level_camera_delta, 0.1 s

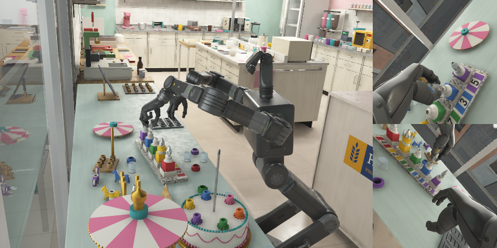R -15 604 1740, 0 100 0, -83 0 -56, 52, tips 15 13 124, 24 81 125, 6 81 125, -10 40 66, -21 39 59. L -140 576 1539, 1 100 -1, 100 -1 -6, 13, tips 15 -31 124, 25 -59 126, 6 -61 125, -10 -43 56, -22 -42 51. Base. Camera 724, 2 35 94, 100 -5 0

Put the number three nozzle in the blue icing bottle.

R500500499t500500500i500500500m500500500r500500500l501500499 L499502502501501501487t502487496i498508497m500505498r500501500l501501500 B500500500
